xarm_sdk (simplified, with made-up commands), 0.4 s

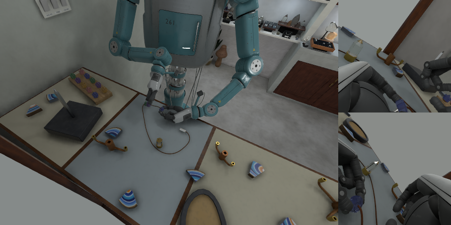R 431 -53 885, 37 -16 -91, 93 4 37, 7, tips 17 31 106, 18 62 108, 6 43 74. L 435 8 853, -28 -94 -18, -96 28 0, 9, tips 16 -29 125, 15 -63 125, 6 -44 64. Base. Camera 895 113 1415, -63 -10 -77, -23 97 6
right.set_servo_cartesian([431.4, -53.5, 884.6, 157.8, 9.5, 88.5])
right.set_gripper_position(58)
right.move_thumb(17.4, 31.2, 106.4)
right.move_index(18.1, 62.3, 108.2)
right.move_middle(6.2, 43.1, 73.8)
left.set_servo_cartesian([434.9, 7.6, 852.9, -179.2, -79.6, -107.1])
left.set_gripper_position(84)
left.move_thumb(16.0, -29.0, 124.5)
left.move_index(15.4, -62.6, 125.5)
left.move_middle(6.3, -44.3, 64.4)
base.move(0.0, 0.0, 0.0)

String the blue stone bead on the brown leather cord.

right.set_servo_cartesian([429.7, -86.5, 884.8, 165.8, -6.0, 83.6])
right.set_gripper_position(59)
right.move_thumb(17.4, 31.1, 106.4)
right.move_index(18.1, 62.2, 108.1)
right.move_middle(6.1, 43.2, 74.0)
left.set_servo_cartesian([430.8, -10.2, 855.0, -180.4, -64.7, -105.9])
left.set_gripper_position(0)
left.move_thumb(17.2, -37.2, 122.5)
left.move_index(16.6, -54.1, 122.9)
left.move_middle(6.2, -44.3, 64.2)
base.move(0.1, 0.0, 0.0)
